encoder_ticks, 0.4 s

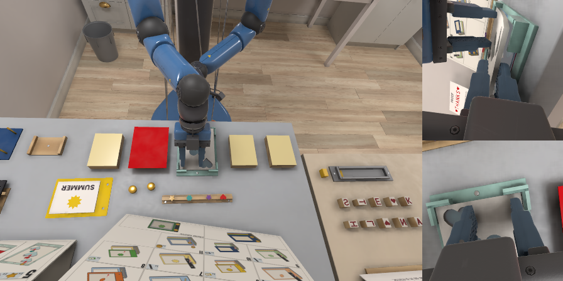R joints -24 25 83 -10 -85 23, 629 -14 889, 42 0 -91, -1 -100 0, 42. L joints -46 -9 93 -86 -45 1, 506 4 886, 99 -1 -12, -12 0 -99, 12. Torso joints 682. Base. Camera 869 -24 1459, -47 11 -87, 4 99 10
1776,2330,2989,1936,1082,2311,42,1528,1947,3109,1074,1537,2060,12,682,0,0,2048

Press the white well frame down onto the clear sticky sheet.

1778,2333,2969,1937,1096,2311,42,1485,1891,3166,1076,1491,2066,12,682,0,0,2048
